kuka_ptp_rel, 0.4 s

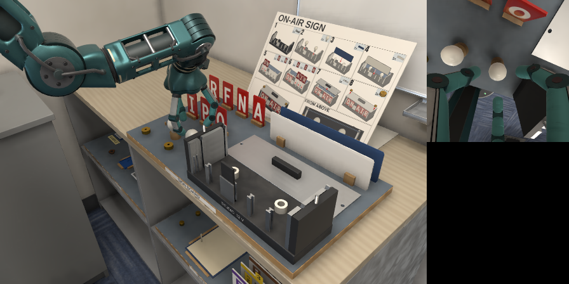R joints -8 23 74 39 -97 92, 490 126 106, 0 -3 -100, 20 -98 3, 61, tips 0 -38 152, 34 20 152, -34 20 152. Torso joints 830. Base. Camera 313 -598 555, 25 78 -57, 94 -34 -6

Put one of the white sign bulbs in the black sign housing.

PTP_REL {A1 -0.01, A2 0.43, A3 -7.57, A4 -0.30, A5 5.58, A6 -4.46}
GRIP(36.9)
SET_thumb({thumb_x 0.0, thumb_y 5.3, thumb_z -0.9})
SET_index({index_x -3.4, index_y -1.9, index_z -0.9})
SET_middle({middle_x 3.5, middle_y -1.9, middle_z -0.9})
